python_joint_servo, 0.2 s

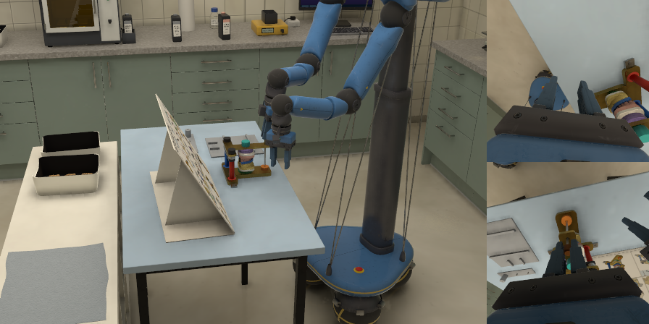R joints -40 45 58 -9 -96 53, 584 156 157, 19 -5 -98, 25 97 0, 15. L joints 10 30 76 0 -106 -150, 602 308 106, 0 0 -100, 64 -77 0, 41. Torso joints 789. Base. Camera 1590 2093 1065, -39 -82 -42, -90 43 0
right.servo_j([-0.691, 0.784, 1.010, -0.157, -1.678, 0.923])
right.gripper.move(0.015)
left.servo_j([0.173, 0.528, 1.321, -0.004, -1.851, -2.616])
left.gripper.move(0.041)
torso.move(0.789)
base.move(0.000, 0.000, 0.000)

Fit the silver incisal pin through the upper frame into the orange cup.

right.servo_j([-0.691, 0.781, 1.004, -0.157, -1.670, 0.924])
right.gripper.move(0.000)
